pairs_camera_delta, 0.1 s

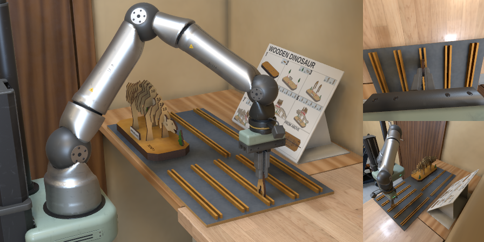R 207 134 1560, 4 94 34, -91 17 -38, 5. Base. Camera 750, -3 -94 -34

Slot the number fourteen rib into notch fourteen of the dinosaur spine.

position x=-2 y=-22 z=-3 rotation rx=+0.0 ry=-0.9 rz=-0.3 grip=-5 | base forward=+0 left=+0 turn_left=+0.0
